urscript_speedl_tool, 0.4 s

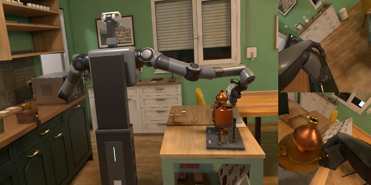R 596 455 1690, -20 98 2, 5 -1 100, 26, tips 16 25 124, 26 69 125, 6 67 124, -13 41 58. L -457 296 2175, 0 100 0, -22 0 -98, 17, tips 17 -23 108, 26 -69 109, 6 -44 75, -13 -40 67. Base. Camera 1464, -2 20 98, 100 8 0

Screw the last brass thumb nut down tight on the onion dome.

speedl(in_tool([0.001, 0.002, 0.008, 0.10, -0.12, -0.63]), a=5) # right
rq_move(185) # right
set_thumb([0.000, 0.000, 0.000]) # right
set_index([0.000, 0.000, 0.000]) # right
set_middle([0.000, 0.001, 0.002]) # right
set_ring([0.000, -0.002, 0.020]) # right
speedl(in_tool([0.000, 0.000, 0.000, 0.00, 0.00, 0.00]), a=5) # left
rq_move(210) # left
set_thumb([0.000, 0.000, 0.000]) # left
set_index([0.000, 0.000, 0.000]) # left
set_middle([0.000, 0.000, 0.000]) # left
set_ring([0.000, 0.000, 0.000]) # left
set_base([0.000, 0.000, 0.000])
